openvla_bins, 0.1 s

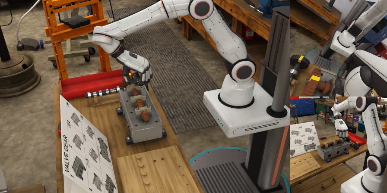R -30 -51 1518, 4 84 55, 100 -3 -2, 0, tips 25 54 154, 26 79 157, 9 62 101, -14 57 90, -30 56 81. Base. Camera 958, -5 -83 -56

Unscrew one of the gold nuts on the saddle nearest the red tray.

128 128 129 127 94 105 0 128 128 128 128 127 128 128 128 127 128 128 127 128 129 127 128 128 128
